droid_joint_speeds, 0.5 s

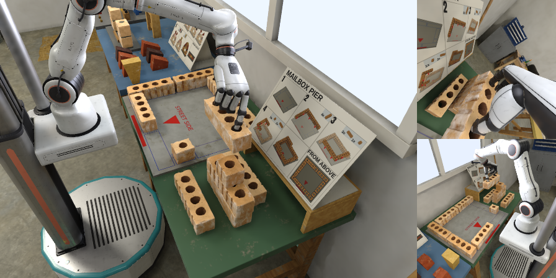R joints 21 23 87 -67 87 53, 553 -337 310, -26 0 -96, 1 -100 0, 80, tips 24 -2 177, 22 136 178, 9 64 89, -14 61 80, -31 59 73. Torso joints 498. Base. Camera 167 -1084 961, 29 68 -67, 92 -40 -1

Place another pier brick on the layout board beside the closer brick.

[-0.24, -0.44, 0.81, 0.04, -0.17, 0.49, 0.52, 0.000, 0.000, 0.000, 0.000, 0.000, 0.000, 0.000, 0.000, 0.000, 0.000, 0.000, 0.000, 0.000, 0.000, 0.000, 0.000, 0.000, 0.000, 0.000]
